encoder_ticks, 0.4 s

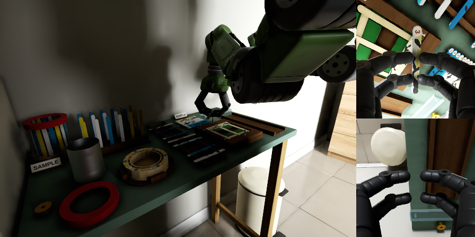R joints 8 -14 52 74 121 147 22, 466 -248 70, 0 0 -100, -2 100 0, 12, tips 18 -14 131, 18 14 130, -18 14 131, -18 -14 130. L joints -30 -8 48 72 49 -139 -66, 456 5 69, 8 5 -100, 84 54 9, 6, tips 18 11 130, 18 -10 130, -18 -11 131, -18 11 130. Torso joints 709. Base. Camera -18 440 280, 81 -50 -33, -54 -84 -4
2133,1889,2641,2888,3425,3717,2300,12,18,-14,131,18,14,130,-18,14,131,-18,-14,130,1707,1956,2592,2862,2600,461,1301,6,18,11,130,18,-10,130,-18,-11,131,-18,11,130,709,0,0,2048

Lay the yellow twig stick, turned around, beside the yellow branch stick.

2133,1889,2641,2887,3426,3717,2300,12,18,-14,130,18,13,130,-18,14,130,-18,-14,130,1647,1918,2557,2956,2596,474,1024,0,18,10,129,18,-6,127,-18,-6,128,-18,6,127,709,0,0,2048
